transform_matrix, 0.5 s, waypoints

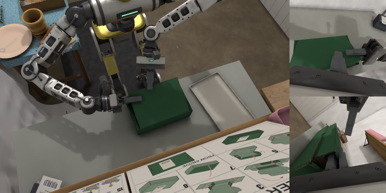R 462 -95 907, 21 98 -8, 29 2 96, 8. L 447 -40 956, 71 -31 -63, -41 -91 -1, 0. Base. Camera 859 -235 1821, -39 17 -90, 37 93 1
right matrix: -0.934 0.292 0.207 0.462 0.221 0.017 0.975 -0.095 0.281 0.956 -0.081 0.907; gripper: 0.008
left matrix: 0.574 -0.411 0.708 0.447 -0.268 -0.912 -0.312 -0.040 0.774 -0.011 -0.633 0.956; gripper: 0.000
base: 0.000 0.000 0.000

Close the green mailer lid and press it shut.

right matrix: -0.934 0.295 0.203 0.462 0.218 0.018 0.976 -0.095 0.284 0.955 -0.081 0.905; gripper: 0.004
left matrix: 0.637 -0.482 0.602 0.523 -0.354 -0.876 -0.326 -0.018 0.685 -0.005 -0.729 0.920
